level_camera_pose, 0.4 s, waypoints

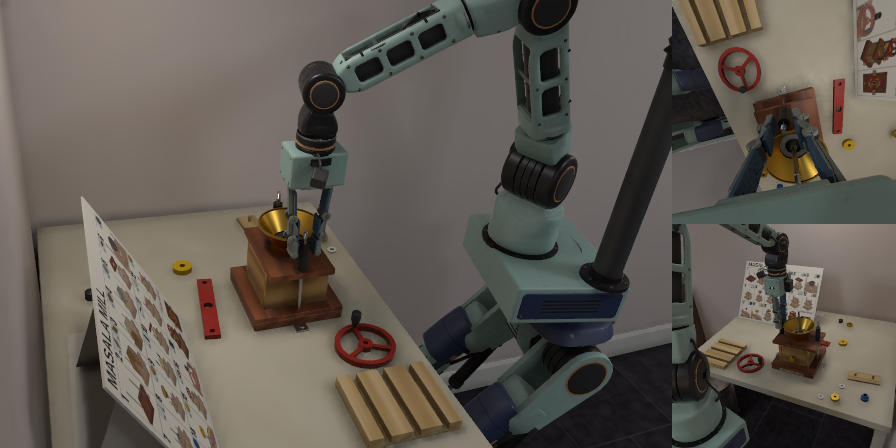R 14 613 993, 0 100 0, -92 0 -38, 29. Camera 783, 6 50 87, 99 -11 0
R504653498500600500408500462029

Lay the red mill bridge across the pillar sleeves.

R503640498500600500408500462029
